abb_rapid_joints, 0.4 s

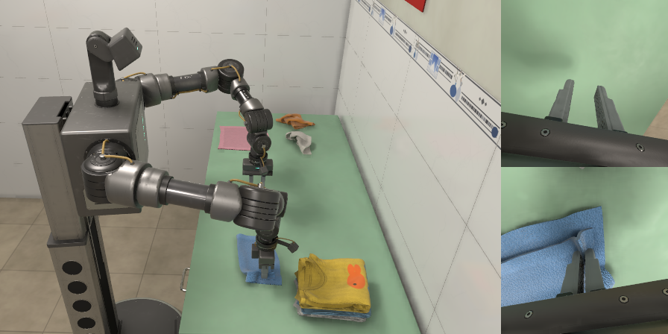R joints 88 23 -122 97 -58 -5 -10, 498 -198 801, -1 0 -100, -13 -99 0, 5. L joints 96 19 -114 97 -67 3 -111, 523 153 891, 0 0 -100, -99 14 0, 30. Torso joints 753. Base. Camera 283 -1192 1838, 13 84 -53, 99 -14 3
T_ROB_R: MoveAbsJ [88.5,22.6,-121.8,96.5,-58.2,-4.5,-9.7], vmax, fine, tool0;
T_ROB_R: g_MoveTo 4.7;
T_ROB_L: MoveAbsJ [96.2,18.6,-114.3,96.9,-67.1,3.2,-110.6], vmax, fine, tool0;
T_ROB_L: g_MoveTo 29.8;
Set_torso [752.7];
Set_base [0.0,0.0,0.0];

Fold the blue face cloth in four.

T_ROB_R: MoveAbsJ [88.0,22.5,-122.0,96.0,-58.0,-4.8,-10.1], vmax, fine, tool0;
T_ROB_R: g_MoveTo 19.7;
T_ROB_L: MoveAbsJ [96.2,18.5,-114.3,96.7,-67.1,3.2,-110.6], vmax, fine, tool0;
Set_base [-0.1,0.0,0.0];
